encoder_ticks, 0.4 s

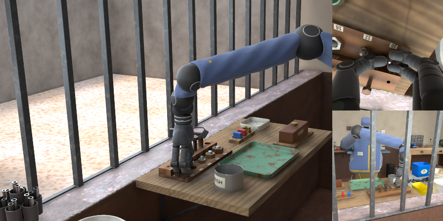R joints 114 -20 -113 61 -72 34 48, 766 370 20, 0 0 -100, -56 83 0, 2, tips 0 -13 158, 15 12 160, -15 10 160. Torso joints 511. Base. Camera -481 1351 684, 78 -57 -27, -60 -80 -4
3339,1823,760,2746,1225,2436,2597,2,0,-13,158,15,12,160,-15,10,160,511,0,0,2048

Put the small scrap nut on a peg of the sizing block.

3339,1823,759,2746,1225,2435,2597,3,0,-15,158,15,13,160,-15,11,160,511,0,0,2048
